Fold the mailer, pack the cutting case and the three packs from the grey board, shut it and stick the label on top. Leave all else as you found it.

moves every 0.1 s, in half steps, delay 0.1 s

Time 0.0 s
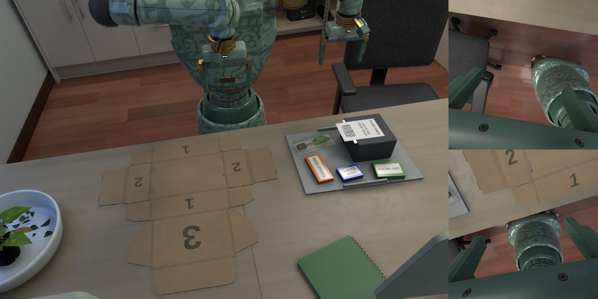C545 R495637447500600500400500495110e424579462 L586649491501600500400501495110e611559549

hold
R499492502 L499492502e493486500
R501476503e502470513 L499478502e484460500
R500458504498500499500e504450521 L501460503498500499500e479442499
R500448504e505442524 L500450504e482436503
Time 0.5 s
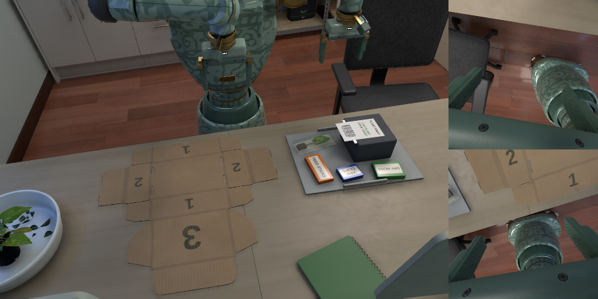C545 R495634447500600500400500495110e424576463 L586646491501600500400501495110e610555549

R499450502e504448521 L500450504e486442501
R500458500e506454517 L500458500e493450496
R499466497e505458515 L499464497e498454492
R499478497e506466510 L499476497e502460485
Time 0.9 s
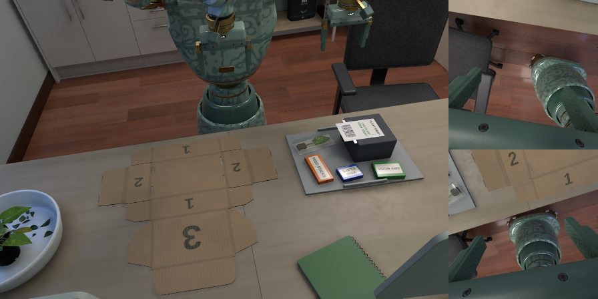C545 R495624448500600500400500495110e425565467 L586636491501600500400501495110e606543549

R500492500502500501500 Le501478487
L500500500502500501500
hold
hold
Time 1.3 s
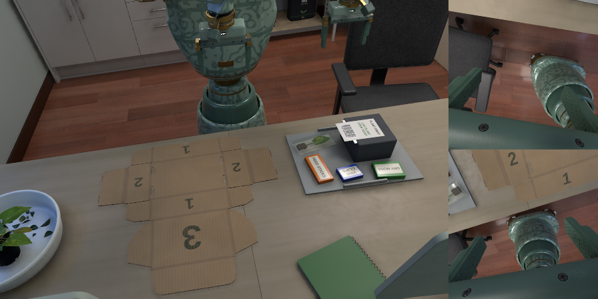C545 R495623447499600501400499495110e426561469 L586634491501600501400501495110e607537546

hold
R499498502
B503498499
L500498500 B508494497
